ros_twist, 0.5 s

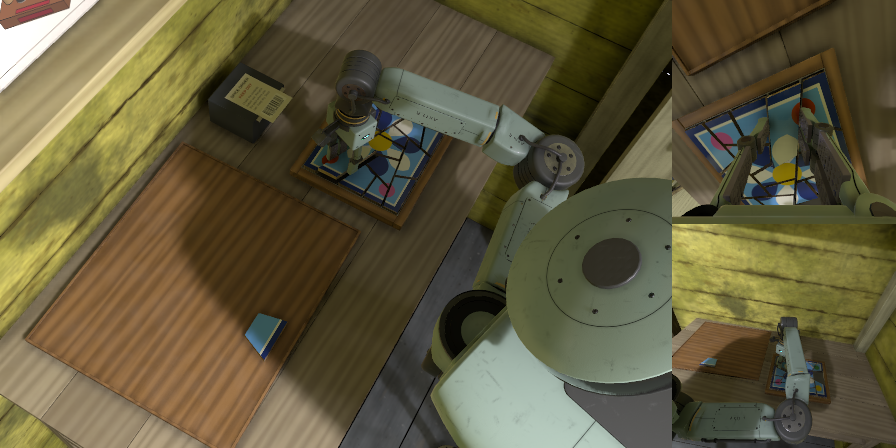R 666 -189 57, 0 0 -100, 99 -12 0, 37. Base. Camera 172 477 1267, 29 -39 -87, -70 -71 9

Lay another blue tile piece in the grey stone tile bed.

twist: {linear: {x: 0.000, y: -0.001, z: -0.008}, angular: {x: 0.00, y: 0.00, z: 0.01}}
gripper: {position: 0.032}
cmd_vel: {linear: {x: 0.000, y: 0.000}, angular: {z: 0.000}}
